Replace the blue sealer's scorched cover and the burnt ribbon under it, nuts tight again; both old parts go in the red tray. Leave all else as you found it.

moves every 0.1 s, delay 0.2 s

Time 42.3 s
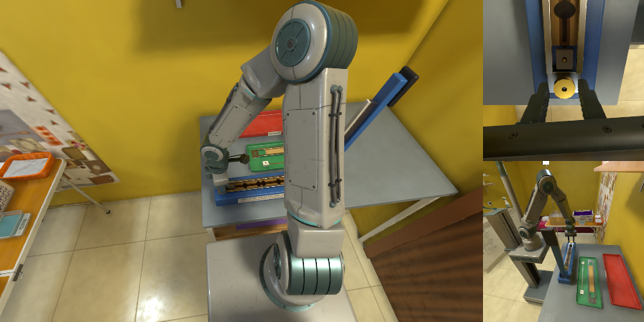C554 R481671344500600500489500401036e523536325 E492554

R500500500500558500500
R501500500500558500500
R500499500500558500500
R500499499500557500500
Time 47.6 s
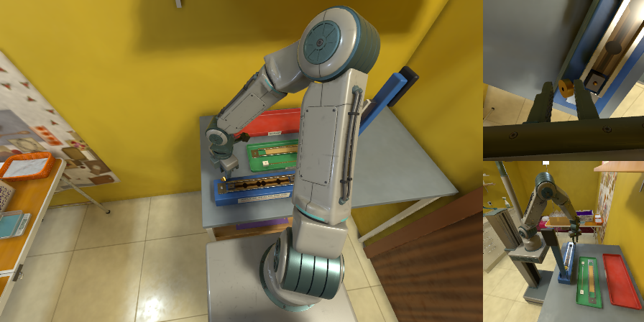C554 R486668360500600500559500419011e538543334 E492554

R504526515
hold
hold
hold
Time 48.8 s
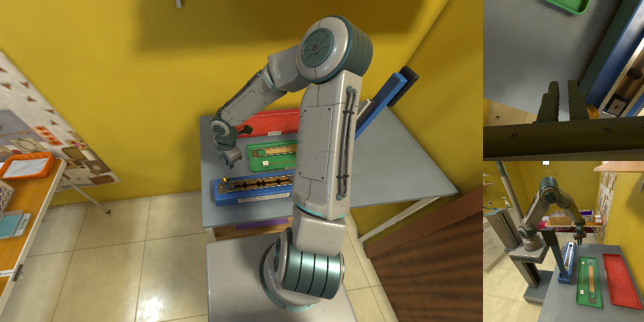C554 R488669367505600500553497415024e537545337 E492554

R497500497499516488500
R497499497498517488500
R497499497498517488504
R497500497499516488500
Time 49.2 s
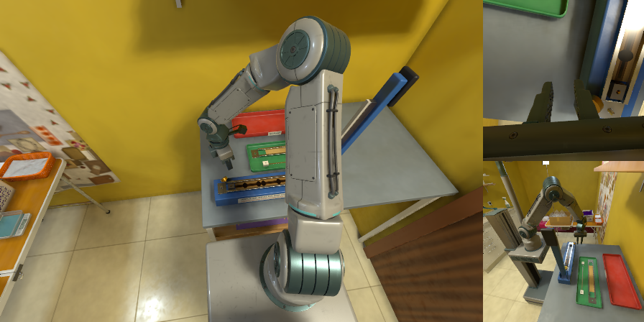C554 R487668366521598494531488406026e527547338 E492554

R497500496499516488500
R497499496499516489500
R497499497499516489504
R497499496499516488500
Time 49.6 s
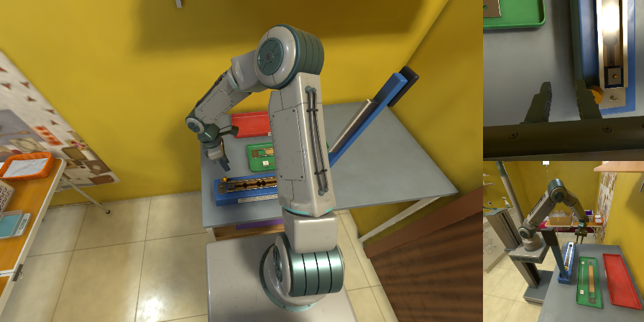C554 R485668364534593486505483402030e519550340 E492554

R496500496499517488500
R496499496499517488500
R497499496499516489503
R496499496498516489500e488516508
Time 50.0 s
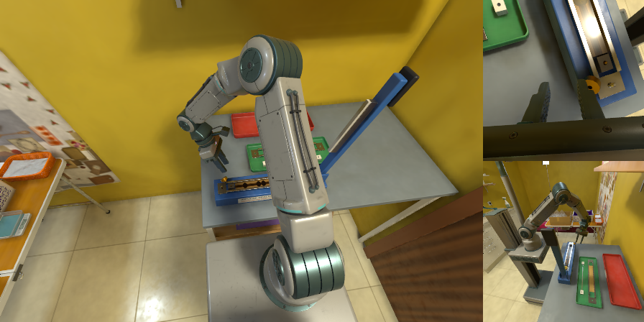C554 R484668363545586475479483404034e511556343 E492554

R496499496498516488500e488517509
R495499496498516488500
R495499495499516488504
R495499495499517489500
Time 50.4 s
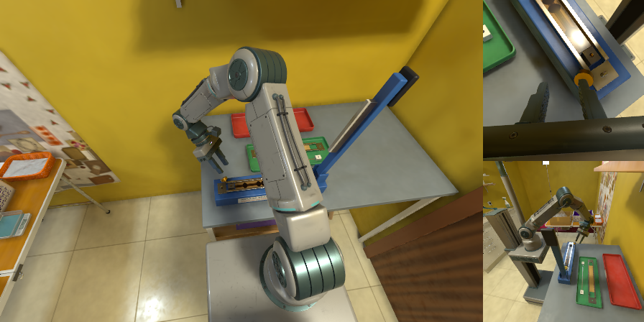C554 R482668361551577462455486412037e506562346 E492554

R495499496499517489500
R495498496499516488500
R494499495499515489503
R495499496499513491500
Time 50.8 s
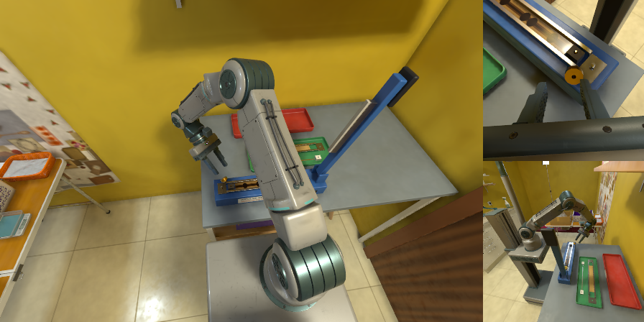C554 R480667359552568448434494425041e501568348 E492554

R497499498499510493500
hold
R499500499
R500500499500500500500
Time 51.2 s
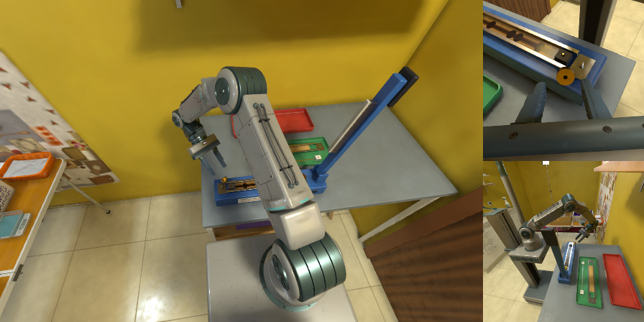C554 R478667358551562440424500435044e499572349 E492554

hold
hold
R502502498
R504505495
R506509492
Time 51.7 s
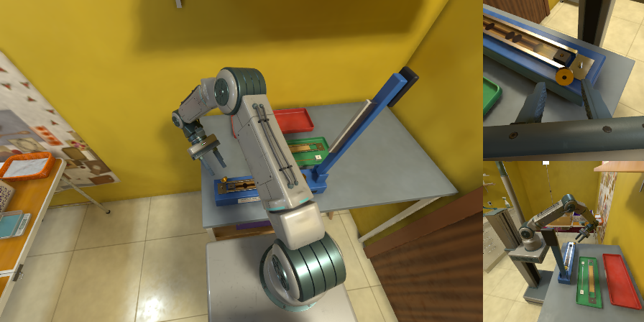C554 R478667358551562440424500435044e499572349 E492554

R508511490
R508510490
R506507492
R504505495
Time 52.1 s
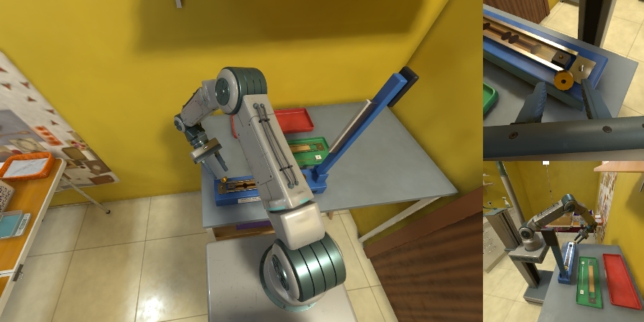C554 R481671354551562440424500435044e500572349 E492554

R503503497
R502502499
hold
hold
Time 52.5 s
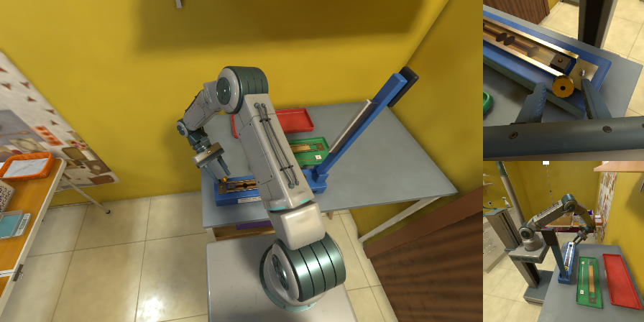C554 R483673352551562440424500435044e500572350 E492554

R500500500500500500493
hold
hold
hold
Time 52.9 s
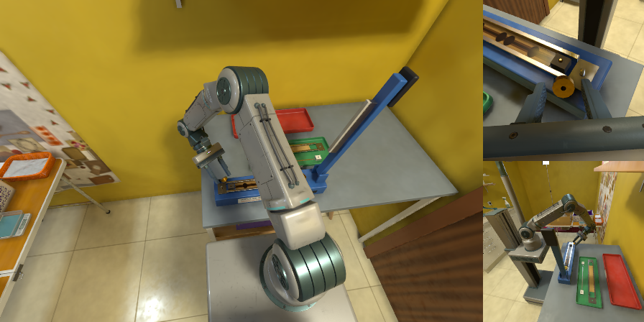C554 R483673352551562440424500435037e500572350 E492554

R500500500500500500474
hold
hold
hold
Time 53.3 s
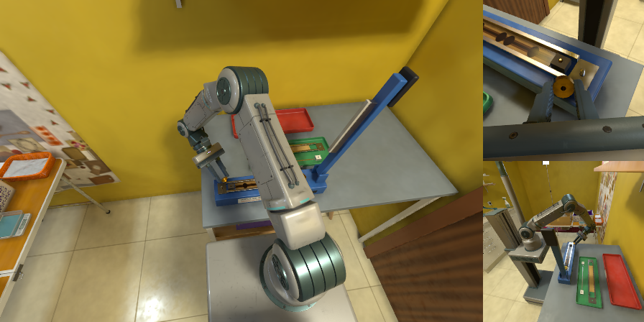C554 R483673352551561440424500435025e500572350 E492554

R500498500
R499495501
R498490502
R497485503
R497484503
R498488502
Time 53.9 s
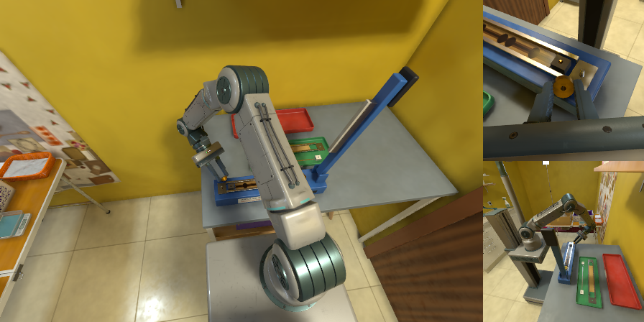C554 R482670353551562440424500435025e500570349 E492554

R499493501
hold
R500499500
hold
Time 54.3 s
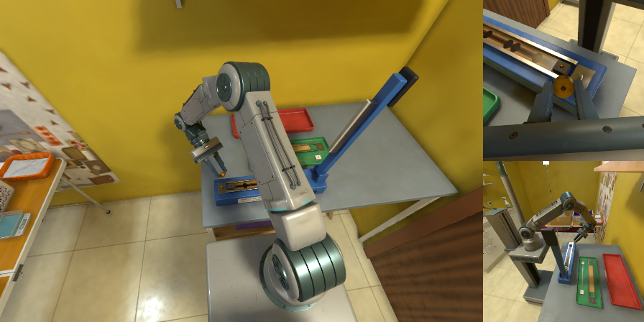C554 R481666354551562440424500435025e500568348 E492554

hold
R500501503502499503500
R500502506504497506500
R501504510507494510500
R501505513509493513500
